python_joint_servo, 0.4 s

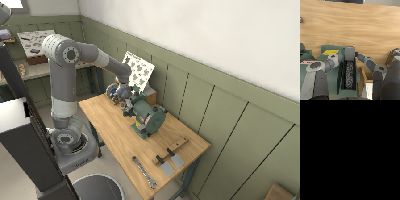R joints 28 5 47 124 -21 61 -86, 442 118 196, 0 0 -100, -2 100 0, 45, tips 0 -35 176, 30 121 160, 0 33 178, -30 122 159. Torso joints 763. Base. Camera 34 -645 882, 52 62 -58, 79 -61 5
arm.servo_j([0.486, 0.094, 0.817, 2.164, -0.375, 1.071, -1.501])
arm.gripper.move(0.045)
arm.move_thumb(0.000, -0.035, 0.176)
arm.move_index(0.030, 0.121, 0.160)
arm.move_middle(0.000, 0.033, 0.178)
arm.move_ring(-0.030, 0.122, 0.159)
torso.move(0.763)
base.move(0.000, 0.000, 0.000)

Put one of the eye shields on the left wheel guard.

arm.servo_j([0.525, -0.001, 0.791, 2.146, -0.289, 1.124, -1.569])
arm.gripper.move(0.031)
arm.move_thumb(0.000, -0.028, 0.176)
arm.move_index(0.030, 0.124, 0.157)
arm.move_middle(0.000, 0.024, 0.178)
arm.move_ring(-0.030, 0.124, 0.157)
